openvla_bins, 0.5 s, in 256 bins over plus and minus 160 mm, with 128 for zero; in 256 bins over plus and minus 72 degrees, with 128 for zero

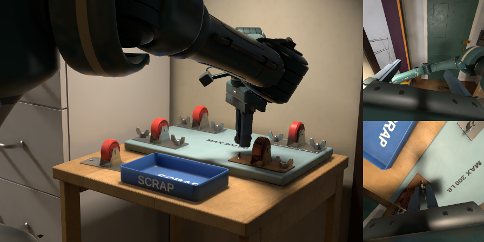R 132 40 1222, -2 97 25, -28 -24 93, 15. L -116 -324 1003, 86 20 -46, -50 45 -74, 110. Base. Camera 398, 1 -97 -24

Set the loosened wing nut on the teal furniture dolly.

155 133 150 127 181 142 0 128 128 128 128 128 128 255 128 128 128
